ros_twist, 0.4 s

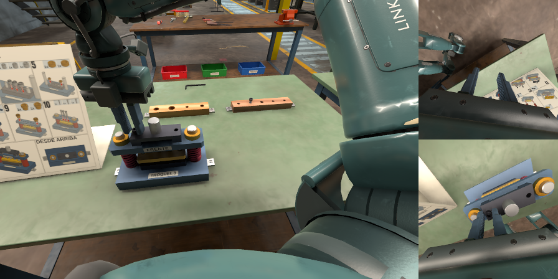R 431 -62 144, 0 0 -100, -59 -80 0, 18. L 389 360 239, 0 0 -100, 94 34 0, 40. Base. Head -32 43. Camera 100 -44 381, 62 -39 -68, -53 -85 0

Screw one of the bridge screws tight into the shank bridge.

right_twist: {linear: {x: 0.000, y: 0.000, z: 0.000}, angular: {x: -0.02, y: 0.02, z: 2.23}}
right_gripper: {position: 0.018}
left_twist: {linear: {x: 0.000, y: 0.000, z: 0.000}, angular: {x: 0.00, y: 0.00, z: 0.00}}
left_gripper: {position: 0.040}
cmd_vel: {linear: {x: 0.000, y: 0.000}, angular: {z: 0.000}}
head: {pan: 0.00, tilt: 0.00}
